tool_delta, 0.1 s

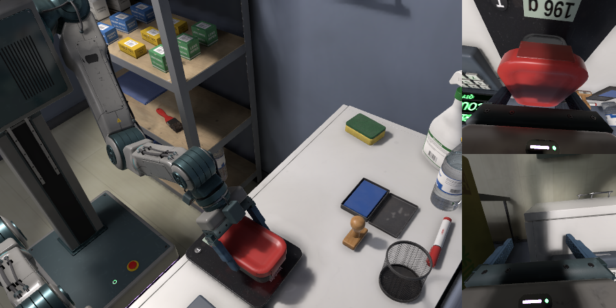R -340 762 260, 0 100 0, 67 0 74, 110. L -39 727 467, 46 80 -38, 64 0 77, 97. Camera 796, -7 69 72, 99 11 0

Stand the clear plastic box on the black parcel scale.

R500500500 L501500501500500500490
